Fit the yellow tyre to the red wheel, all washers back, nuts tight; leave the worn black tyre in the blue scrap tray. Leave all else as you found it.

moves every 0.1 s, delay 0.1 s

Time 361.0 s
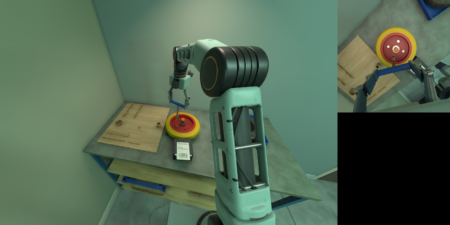C541 R515605396500600500579500439098e530522310

R499509500e504501502
R499518500e504502504
R500528501e501504505
R500532501500499500500
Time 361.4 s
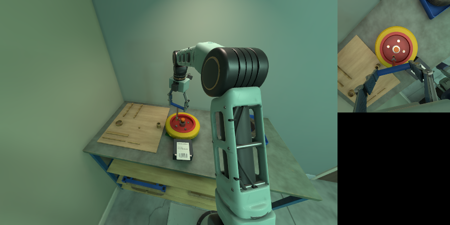C541 R515610396500600500579500439098e531523311

R500529501
R500521500
R500514500
R500509500
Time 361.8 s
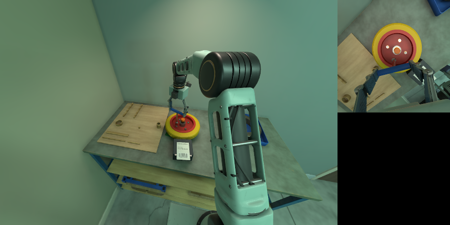C541 R515622396500600500580500440098e531525313

R500506500
R500504499
R500503500500502500500
R500504500500503500500
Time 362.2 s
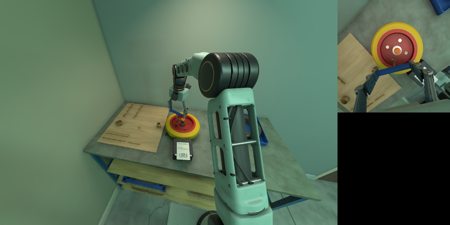C541 R515624396500600501580500440098e531526314

R500504500500503500500
R500505500500503500500
hold
hold
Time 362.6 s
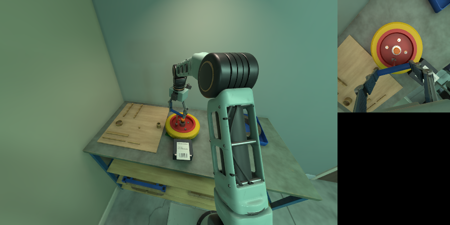C541 R515624396500600501577500436098e531526314

R499500500500499500500
R499496500500497500500
R499498500
R501502500
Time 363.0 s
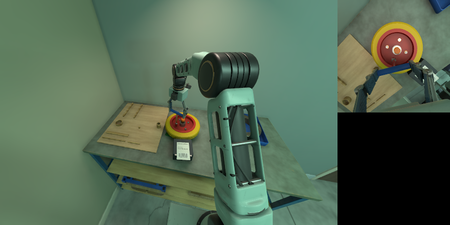C541 R515623396500600500578500438098e531525314

R500505500500501500500
R500503500500502500500
R500502500500503500500
R500502500500504500500
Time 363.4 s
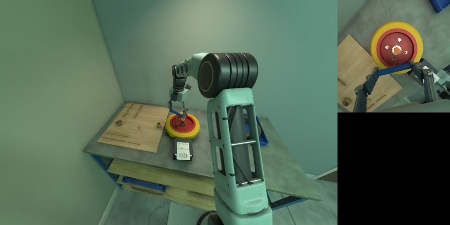C541 R515624396500600500577500437098e531526314

hold
hold
R500502500500515501500
R500502500500529501500
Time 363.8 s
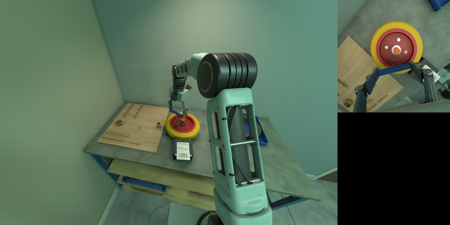C541 R515624396500600500574500432098e530526314

R500502500500535500500
R500502500500536500500
R500502500500536500500
R500502499500536501500
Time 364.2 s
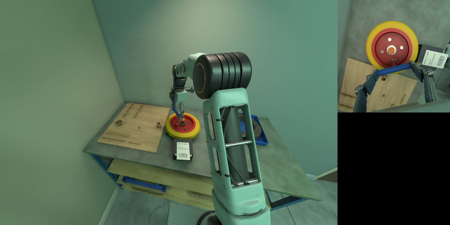C541 R515624396500600501533500406098e528526314

R500502499500538501500
R500502500500536501500
R500502500500524501500
hold
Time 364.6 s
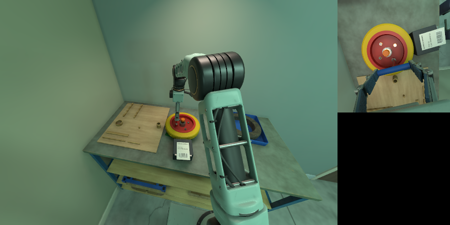C541 R515624396500600501486501401098e524526313

hold
R501502500500519500500
R501502500500533501500
R501502499500538501500
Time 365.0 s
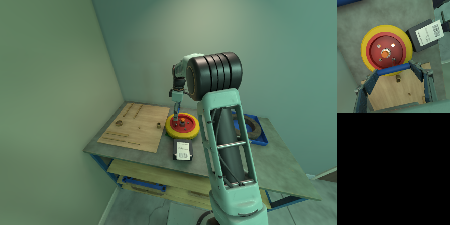C541 R515624396500600500470501405098e523526313

R501502499500539501500
R501502499500540500500
R501502499500538500500
R501502499500527500500
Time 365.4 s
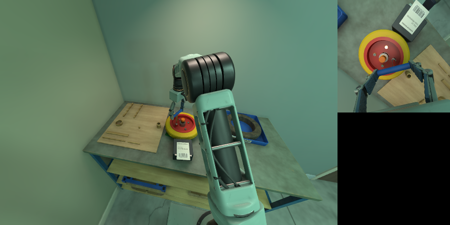C541 R515624396500600501429501430098e520526313

hold
hold
R501502499500501500500
R501501499500495500500
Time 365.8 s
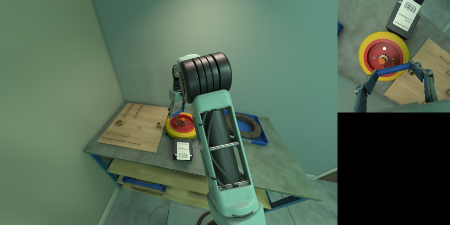C541 R515624396500600501421501438098e519527313

R501496499500494500500
R501488500499495500500
R501479500499488500500
R500472500500477500500
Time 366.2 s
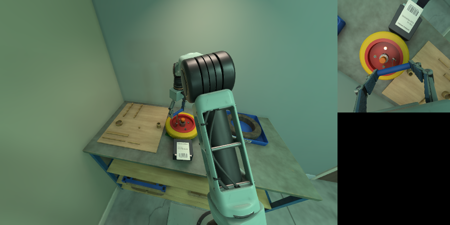C541 R515621396500600500427500432098e520526312

R500468500500463500500
R503469501500453499500
R508474503500448499500
R514480505500447500500
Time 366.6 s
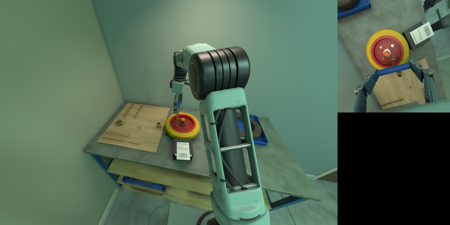C541 R516609396500600501477501403098e524523310

R522488508499447500500
R527495510499448500500
R530500512500447500500
R532500512500447499500
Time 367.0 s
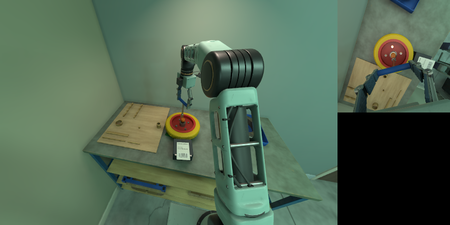C541 R526604400500600500554500416098e531524312

R530501511500448499500
R526502510500452500500
R516503506500469500500
R506501502501488500500
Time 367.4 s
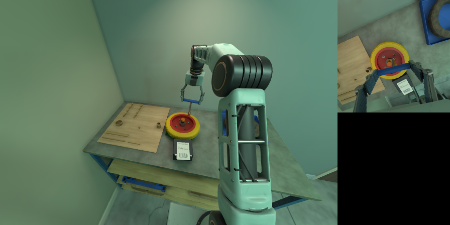C541 R538605404500600500596500473098e540527316

hold
R499500499500499499500
hold
hold
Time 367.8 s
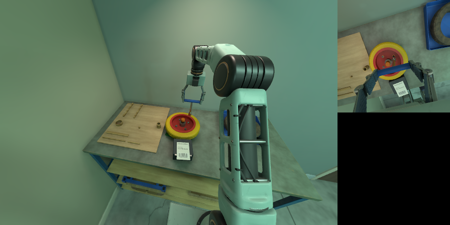C541 R539605404500600500598500478098e541527316

hold
R500508500
R500518500
R499527500
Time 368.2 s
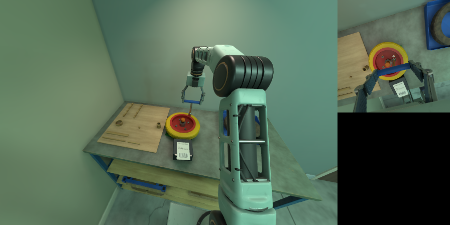C541 R539608404500600500598500478098e541528317

R499531499
R499529499
R500522500
R500513500
